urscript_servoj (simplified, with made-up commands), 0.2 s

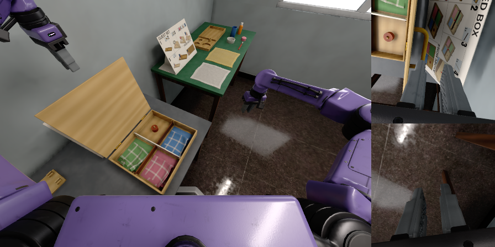R joints 106 50 56 80 -51 -84 45, 572 -349 149, 0 1 -100, -5 100 1, 22. L joints 127 55 74 70 -18 -144 44, 534 411 446, 0 0 -100, 47 88 0, 22. Torso joints 806. Base. Head 0 57. Camera 120 -1 708, 54 0 -84, 0 -100 0
right: servoj([1.8433, 0.8808, 0.9808, 1.3950, -0.8930, -1.4650, 0.7909])
right: rq_move(195)
left: servoj([2.2106, 0.9551, 1.2983, 1.2272, -0.3166, -2.5110, 0.7706])
left: rq_move(195)
set_torso([0.806])
set_base([0.000, 0.000, 0.0000])
set_head([-0.0009, 1.0013])

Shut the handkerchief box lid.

left: servoj([2.1853, 0.9721, 1.3120, 1.2508, -0.3547, -2.4791, 0.7525])
set_base([0.000, 0.000, -0.0001])
set_head([-0.0009, 0.9998])
